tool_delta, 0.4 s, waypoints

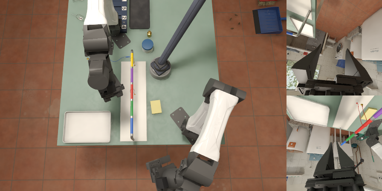R -130 802 197, 12 83 -54, 90 15 42, 14. L 53 822 -86, -62 77 -10, 23 6 -97, 75. Camera 1014, 0 97 24, 100 0 0

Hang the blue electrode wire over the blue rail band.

R575527495504510529503 L500500500500500500500
